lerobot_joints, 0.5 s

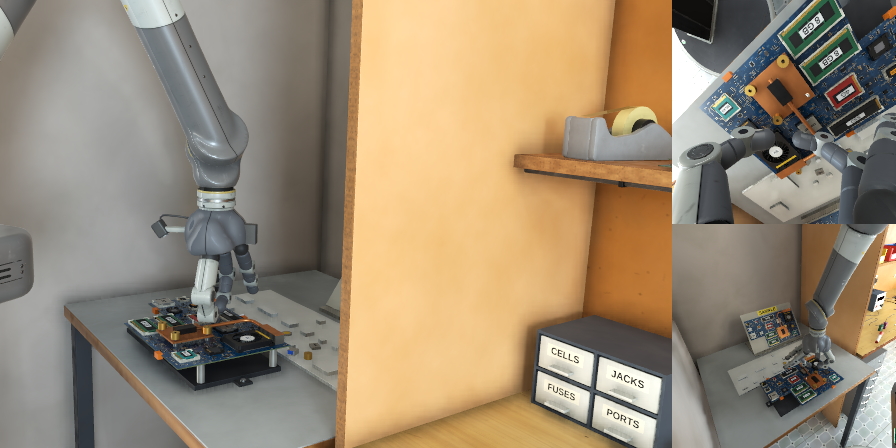R joints 14 26 -12 129 5 30 -62, 427 -174 86, 0 0 -100, 95 30 0, 20, tips 0 -23 158, 30 123 159, 0 21 160, -30 124 157. Torso joints 780. Base. Camera -464 -777 437, 90 40 -18, 41 -91 4
{"j1.pos": 14.3, "j2.pos": 25.6, "j3.pos": -12.3, "j4.pos": 129.2, "j5.pos": 4.8, "j6.pos": 30.2, "j7.pos": -62.0, "grip.pos": 13, "thumb_x.pos": 0.0, "thumb_y.pos": -23.1, "thumb_z.pos": 157.9, "index_x.pos": 30.3, "index_y.pos": 122.8, "index_z.pos": 158.7, "middle_x.pos": 0.0, "middle_y.pos": 20.6, "middle_z.pos": 160.4, "ring_x.pos": -30.3, "ring_y.pos": 124.2, "ring_z.pos": 157.2, "t1.pos": 780.2, "forward.pos": 0.0, "left.pos": 0.0, "turn_left.pos": 0.0}

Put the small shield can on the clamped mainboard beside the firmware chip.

{"j1.pos": 24.6, "j2.pos": 37.2, "j3.pos": -5.6, "j4.pos": 108.3, "j5.pos": -2.5, "j6.pos": 40.1, "j7.pos": -84.2, "grip.pos": 14, "thumb_x.pos": 0.0, "thumb_y.pos": -22.7, "thumb_z.pos": 157.9, "index_x.pos": 30.3, "index_y.pos": 125.3, "index_z.pos": 156.2, "middle_x.pos": 0.0, "middle_y.pos": 21.1, "middle_z.pos": 160.3, "ring_x.pos": -30.3, "ring_y.pos": 124.6, "ring_z.pos": 156.8, "t1.pos": 780.1, "forward.pos": 0.1, "left.pos": 0.0, "turn_left.pos": 0.0}
